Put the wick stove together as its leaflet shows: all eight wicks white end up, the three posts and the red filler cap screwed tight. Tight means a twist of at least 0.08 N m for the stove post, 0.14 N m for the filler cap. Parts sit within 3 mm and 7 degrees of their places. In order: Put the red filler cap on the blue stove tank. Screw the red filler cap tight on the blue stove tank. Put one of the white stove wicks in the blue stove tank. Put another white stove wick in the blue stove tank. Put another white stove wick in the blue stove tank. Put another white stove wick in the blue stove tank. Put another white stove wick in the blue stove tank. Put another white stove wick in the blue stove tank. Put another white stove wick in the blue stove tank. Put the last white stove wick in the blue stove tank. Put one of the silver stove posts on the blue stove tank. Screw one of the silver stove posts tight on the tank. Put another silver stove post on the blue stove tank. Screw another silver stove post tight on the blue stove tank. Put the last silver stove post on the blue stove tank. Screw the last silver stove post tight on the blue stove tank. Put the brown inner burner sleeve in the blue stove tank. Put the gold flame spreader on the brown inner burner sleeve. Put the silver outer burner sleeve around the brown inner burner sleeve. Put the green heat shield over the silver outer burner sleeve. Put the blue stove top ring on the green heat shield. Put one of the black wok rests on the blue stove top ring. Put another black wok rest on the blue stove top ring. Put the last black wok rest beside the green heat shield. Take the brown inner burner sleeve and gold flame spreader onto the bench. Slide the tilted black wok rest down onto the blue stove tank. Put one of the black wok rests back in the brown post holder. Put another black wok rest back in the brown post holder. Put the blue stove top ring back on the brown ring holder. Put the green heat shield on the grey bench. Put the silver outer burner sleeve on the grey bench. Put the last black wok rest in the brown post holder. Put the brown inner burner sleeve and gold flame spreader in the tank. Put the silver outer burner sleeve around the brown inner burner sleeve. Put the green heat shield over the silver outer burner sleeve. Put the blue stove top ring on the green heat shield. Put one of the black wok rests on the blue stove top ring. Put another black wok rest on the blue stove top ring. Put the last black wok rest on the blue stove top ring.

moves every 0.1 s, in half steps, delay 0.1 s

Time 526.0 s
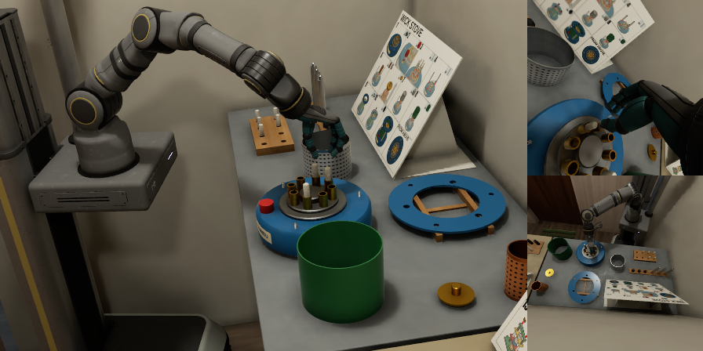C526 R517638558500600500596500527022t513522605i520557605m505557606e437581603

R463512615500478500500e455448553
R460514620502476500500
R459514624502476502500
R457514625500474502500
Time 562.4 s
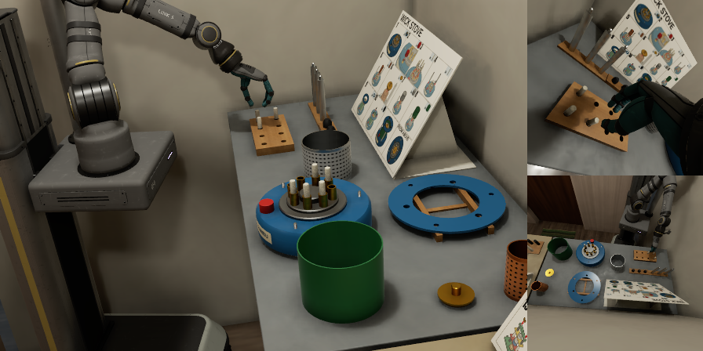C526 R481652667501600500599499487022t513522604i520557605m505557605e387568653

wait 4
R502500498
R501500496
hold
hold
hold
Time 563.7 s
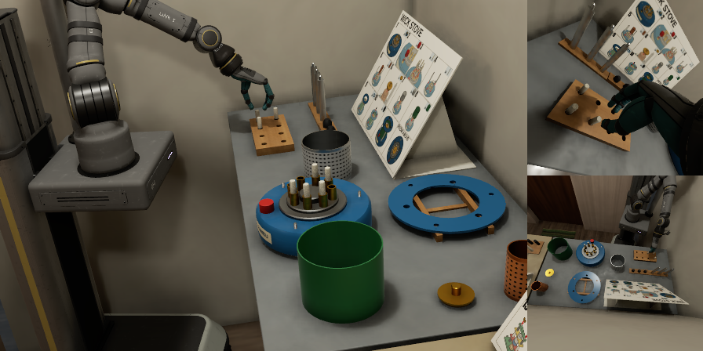C526 R481655667500600500599500487022t513522604i520557605m505557605e388568654

R500540500
R500536498t500503500i500497500m500497500
R500530498500500502500t500505500i500495500m500494500
R500522498i500494500
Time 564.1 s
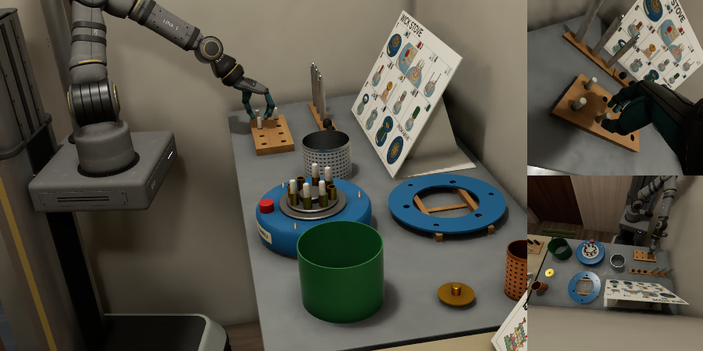C526 R481662667500600500599500488020t513523604i520556605m505556606e391570657

R500512498t500504500i500494500m500494500
R502506498500500500500t500503500i500494500m500494500
Rt500503501i500494500m500494500
Rt500504500i500494499m500494499
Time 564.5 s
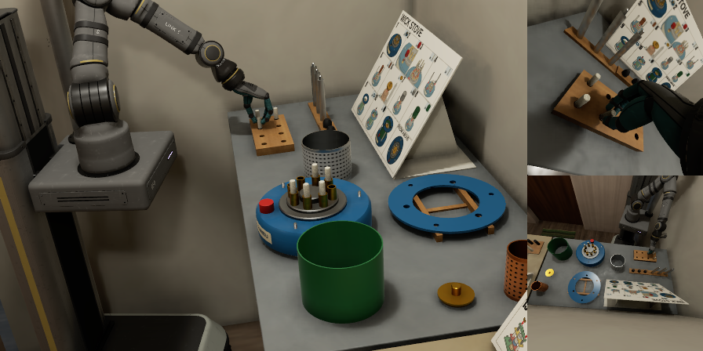C526 R481664667500600500599500488008t513528604i520549606m505549606e393571658

Rt500499500i500494500m500494500
Rt500505498i499498499m500498499
Rt501509497i498497498m499497498
Rt501514495i498496497m499497497
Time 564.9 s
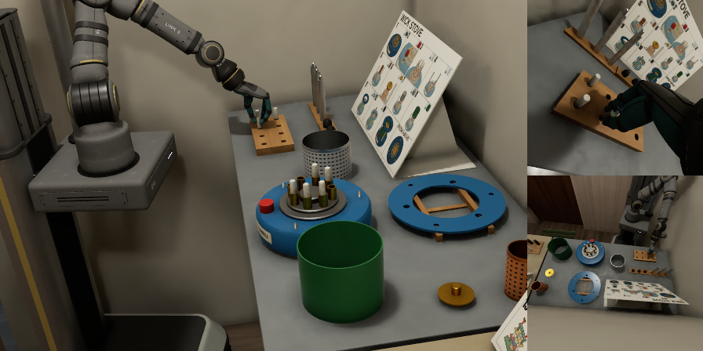C526 R481664667500600500599500488005t513527605i520545606m506545606e393571658

Rt501513496
R500496498t501509497
R500484498t500508498
R500466498m500495498
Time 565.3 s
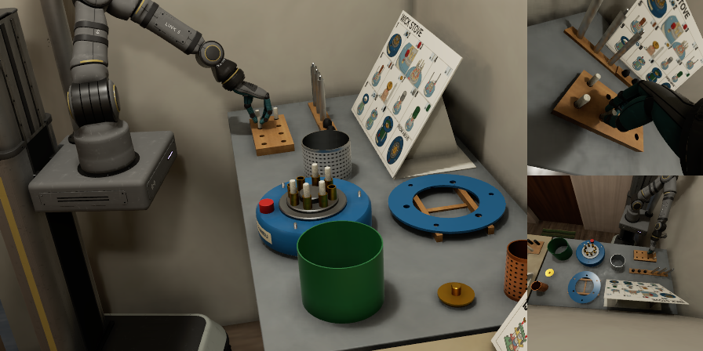C526 R481664667500600500599500488003t513530604i520547605m505546605e393571658

R502448498
R505436493
R512442477500504500500
R520456457500508500500
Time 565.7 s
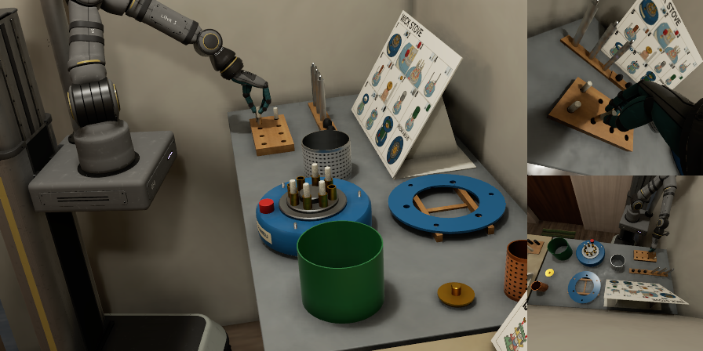C526 R481655667500600500599500488004t513529604i520546605m505546605e389569655

R532470433500512500500t501509497i499494498
R540474415500514500500
R547474397500518500500
R551474386500520500500t500510497
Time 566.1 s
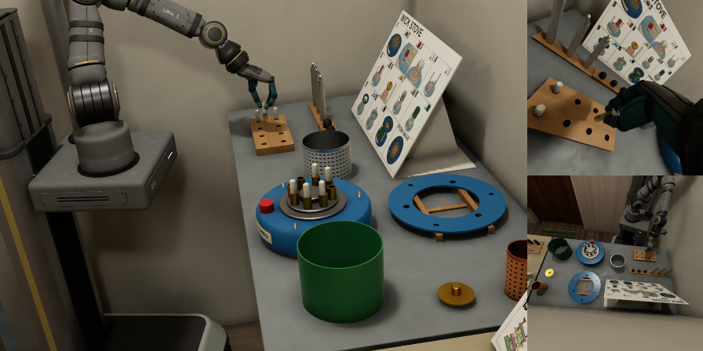C526 R487649655500600500598500481003t513530604i520546605m505546605e391566650

R550474378500522500500
R547472377500522500500
R543470375498522500500m500495498
R541470376498522498500i498494498m500494498
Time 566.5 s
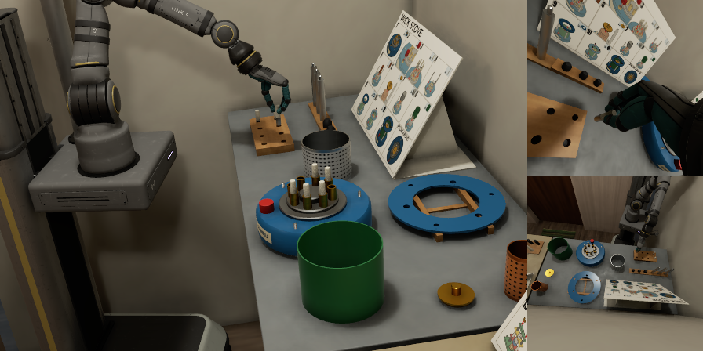C526 R495645634499600500595501468003t513530604i521546605m505546605e398564645

R539472374498522498500t501511497
R536474373500522500500
R532478372500524500500
R528480370500524500500
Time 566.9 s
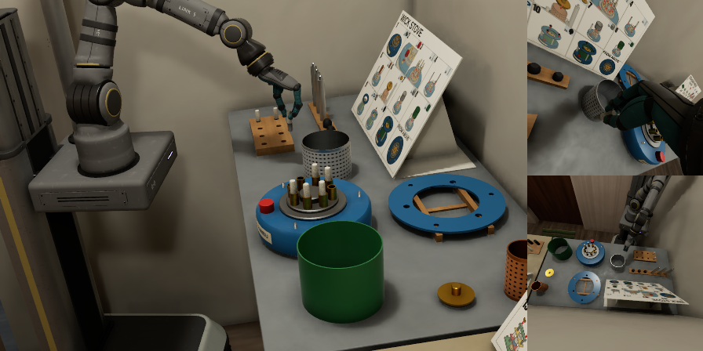C526 R502640612499600500590501456003t513530604i520546606m505546606e406563640

R519486368500524498500i499493498
R515488367500524498500
R511492366500524498500
R507492366498524500500
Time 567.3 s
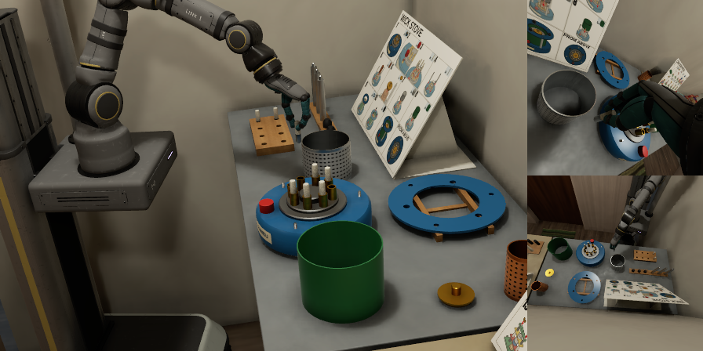C526 R506637589500600500582500443003t513530605i521546606m505546606e415565634

R501492371498524500500
R497492380500522500500e545520471
R496494397500518498500
R495498413500516498500
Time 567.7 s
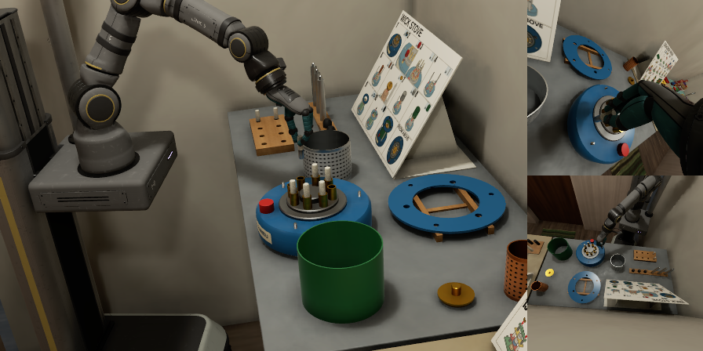C526 R506636567499600500573501432003t513530605i521545606m505546606e423568629

R496506440
R497512462500508500500
R500510480
R500508490
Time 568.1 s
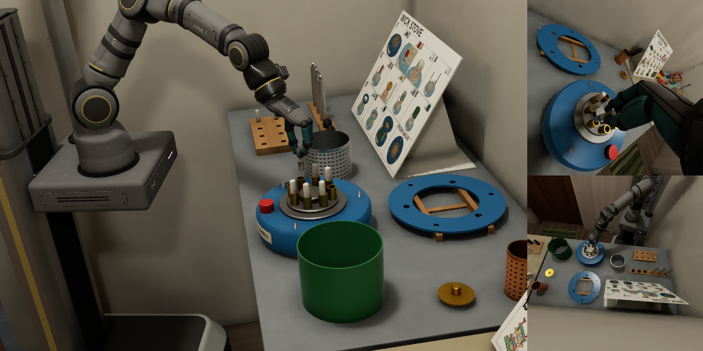C526 R505637557500600500569500427003t513530605i521545606m505546606e428571624

R501504496
R500502498
hold
hold
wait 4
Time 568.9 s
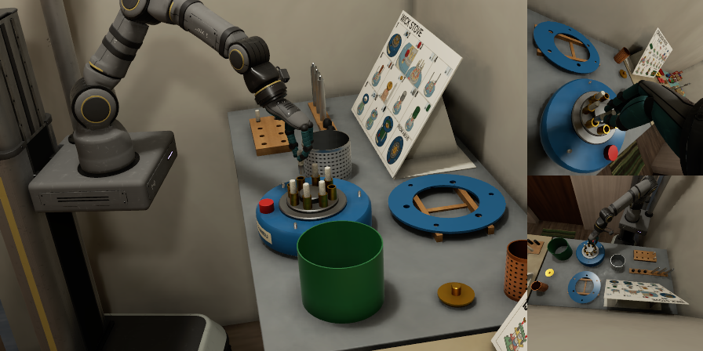C526 R505638556500600500568500427003t513530605i521545606m505546606e429571624

hold
R495502497
R493504495
R493508495
R497512496
R500514498
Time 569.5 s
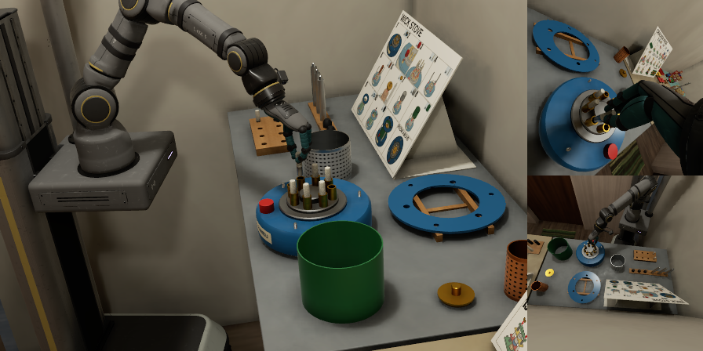C526 R504639556500600500568500427003t513530605i521545606m505546606e429571624

R500514498
R500512498
R500510500
R500508500
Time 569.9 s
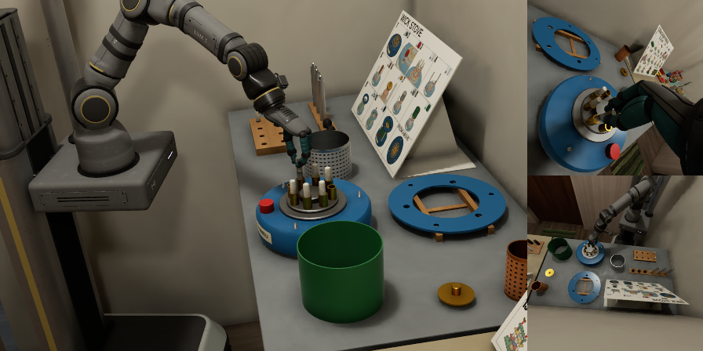C526 R504641555500600500568500427003t513530605i521545606m505546606e429571623

hold
hold
Rt502511496i497493497m499494496
hold
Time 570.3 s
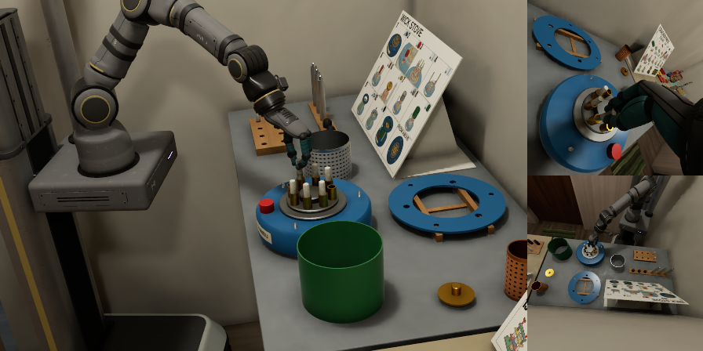C526 R504642555500600500568500427003t513530605i521545606m505546606e430571623

hold
R502504500t501510497i499494497m500495498
R502510500t501508498i499495498m500497499
R500518500t500508498
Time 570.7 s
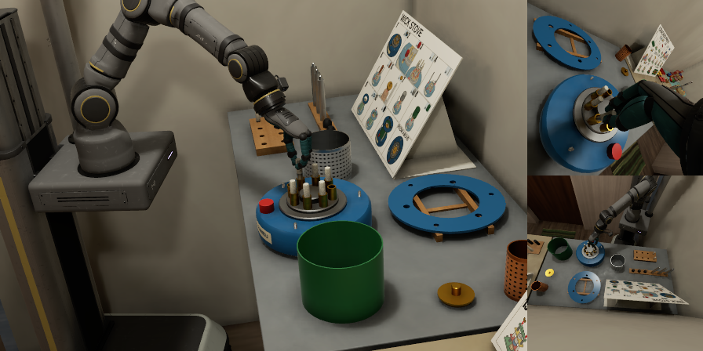C526 R504642555500600500568500427003t513529604i520546605m505545605e430571623

R500520500t500506499i499496499m500497499
R500518500t500502499i500498499m500499499
R500512500t500499500i500500499m500500499
R500508500i500501500m500501500
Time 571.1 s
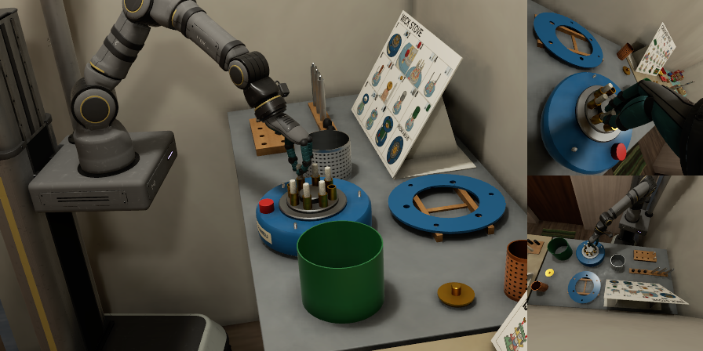C526 R505646556500600500568500427004t513528605i521546606m505546605e431572623

Rt500499500i500502500m500502500
Rt500498500i500503500m500503500
Rt500494500i500508500m500508500
Ri499508500m500508500
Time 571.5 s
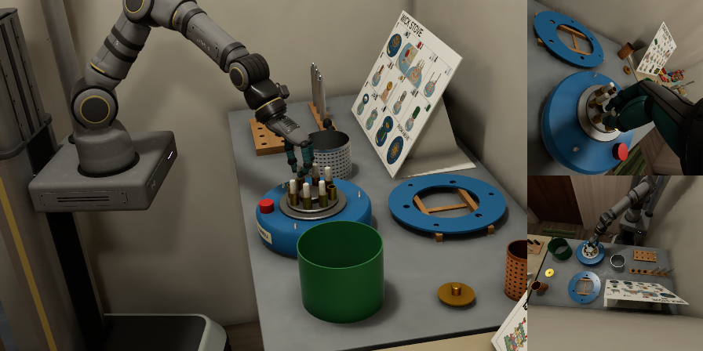C526 R505646556500600500568500427009t513527605i521549605m505548605e431572623

Rt500497500i499506500m500506500
hold
Rt500501500
hold
R500496498i500499500
R500482498
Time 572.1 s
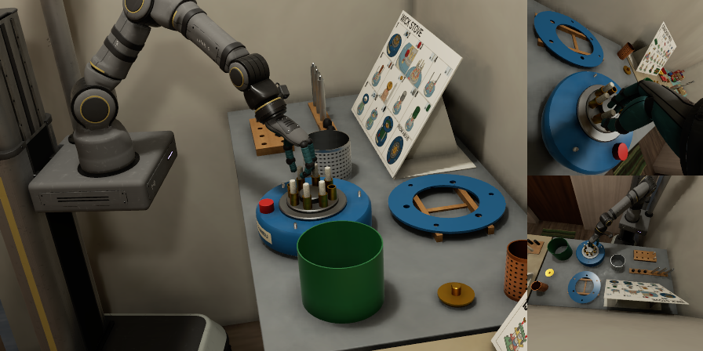C526 R505646556500600500568500427020t513523605i520556605m505556605e431572623

R500464500t500498500i500501500m500502500
R501456514500494500500i500502500
R502458530500486500500
R502474555500476500500
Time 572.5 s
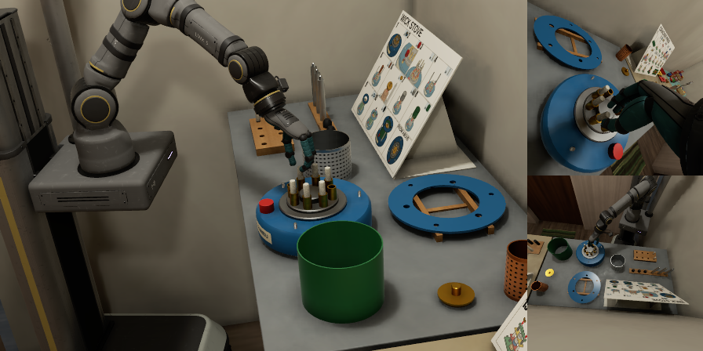C526 R504642556500600500569500427021t513522605i520556605m505557605e429571623

R502490573500468500500
R503504597500458500500
R502508614500450500500
R500512635500440500500
